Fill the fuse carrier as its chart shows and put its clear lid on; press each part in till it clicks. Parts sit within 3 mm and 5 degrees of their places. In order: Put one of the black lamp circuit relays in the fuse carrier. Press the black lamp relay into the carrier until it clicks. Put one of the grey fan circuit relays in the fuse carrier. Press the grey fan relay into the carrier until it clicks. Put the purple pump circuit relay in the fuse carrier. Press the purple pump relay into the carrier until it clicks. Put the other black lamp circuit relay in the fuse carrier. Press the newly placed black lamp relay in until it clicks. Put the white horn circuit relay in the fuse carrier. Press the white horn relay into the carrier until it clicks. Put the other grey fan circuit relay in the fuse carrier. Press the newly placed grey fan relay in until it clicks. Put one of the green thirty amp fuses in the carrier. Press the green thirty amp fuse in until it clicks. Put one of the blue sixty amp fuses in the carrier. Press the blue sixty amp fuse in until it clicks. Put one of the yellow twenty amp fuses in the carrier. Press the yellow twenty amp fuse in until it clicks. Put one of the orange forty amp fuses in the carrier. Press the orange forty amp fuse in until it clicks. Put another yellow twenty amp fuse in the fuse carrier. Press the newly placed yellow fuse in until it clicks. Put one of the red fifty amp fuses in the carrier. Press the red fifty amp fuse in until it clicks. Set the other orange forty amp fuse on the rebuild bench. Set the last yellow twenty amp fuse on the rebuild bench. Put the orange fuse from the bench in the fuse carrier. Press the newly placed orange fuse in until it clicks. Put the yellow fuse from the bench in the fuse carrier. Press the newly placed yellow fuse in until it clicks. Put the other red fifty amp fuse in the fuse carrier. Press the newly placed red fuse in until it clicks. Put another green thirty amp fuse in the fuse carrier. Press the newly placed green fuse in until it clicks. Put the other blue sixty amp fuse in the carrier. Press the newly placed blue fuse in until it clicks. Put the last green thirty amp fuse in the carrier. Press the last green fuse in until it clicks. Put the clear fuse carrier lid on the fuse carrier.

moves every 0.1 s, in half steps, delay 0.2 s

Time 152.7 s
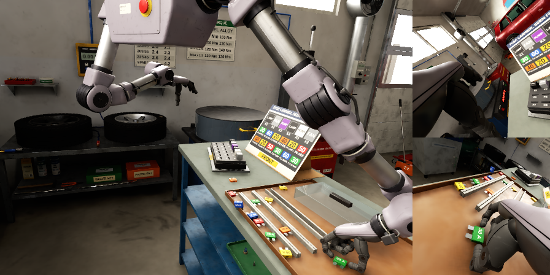C517 R599625392489599491437500578021t516522608i523573609m505543574r489540566l473538560e569521396 L477548572524588541436546438096t515512623i526395624m505394625r484394622l460398603e407537473

Ri499496501
Rt499498500i499495500
R496504503
R496502503i500495500
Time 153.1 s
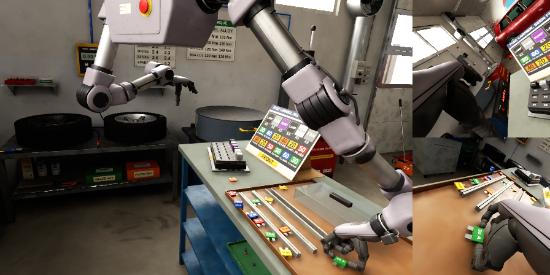C517 R599625393489599491437500578018t516524608i523569609m505543574r489540566l473538560e568521394 L477548572524588541436546438096t515512623i526395624m505394625r484394622l460398603e407537473

R498498500i500496501
R500492500i500496501
R500482498i500495500
R500470498i499494500
